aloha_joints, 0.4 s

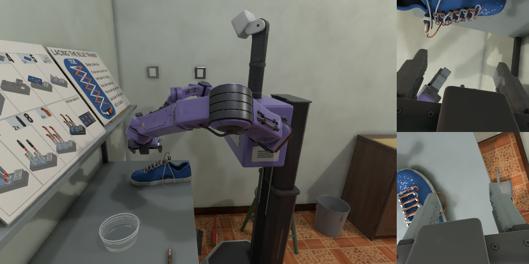R joints 115 67 75 132 -73 -99 107, 469 -236 223, 44 -9 -89, -21 -98 -1, 70. L joints 127 43 46 106 -4 -44 119, 497 49 226, 3 -76 -65, 100 4 0, 94. Torso joints 739. Base. Camera 379 862 567, -11 -94 -31, -99 10 2
[2.222, 0.745, 0.802, 1.857, -0.075, -0.764, 2.070, 1.00, 1.999, 1.176, 1.310, 2.296, -1.278, -1.736, 1.871, 0.75, 0.739, 0.000, 0.000, 0.000]

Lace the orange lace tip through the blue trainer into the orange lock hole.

done
